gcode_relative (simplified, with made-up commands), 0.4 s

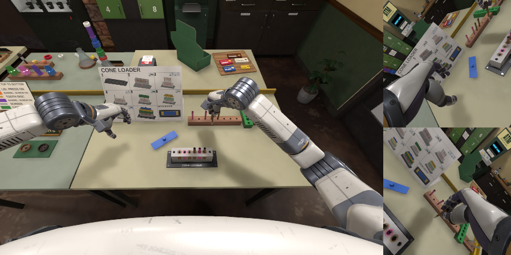R 552 -90 197, 1 0 -100, 94 35 1, 0, tips 15 40 125, 24 58 126, 6 53 125, -10 41 62, -21 40 56. L 464 267 216, 0 0 -100, -91 41 0, 59, tips 15 -9 124, 24 -84 126, 6 -84 125, -10 -40 66, -22 -39 60. Base. Head 0 55. Camera 122 0 706, 57 0 -82, 0 -100 0

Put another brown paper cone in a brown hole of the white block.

T1 G91 G1 X-68.2 Y57.9 Z-1.7
T2 G91 G1 X0.0 Y0.0 Z0.0 A0.0 B0.0 C0.0 S59.9
